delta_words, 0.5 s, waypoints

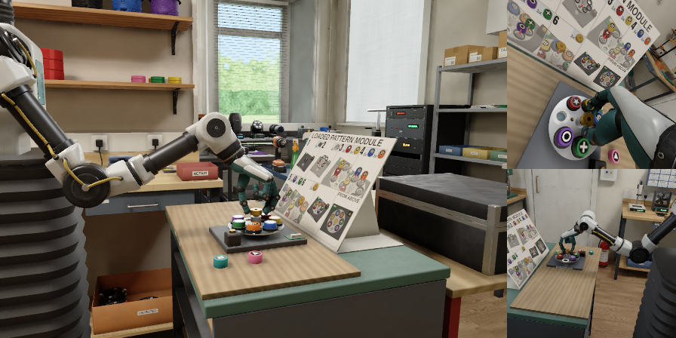R 9 227 893, 0 100 -1, 99 0 14, 31, tips 14 24 124, 24 70 126, 6 70 125, -10 41 61, -22 40 56. Base. Camera 317, 0 14 99, 100 -1 0

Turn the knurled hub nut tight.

R right 0 ccw 66 tipleft 1 open 1t500500500i500499500m500500500r500500503l501500503 B500500500
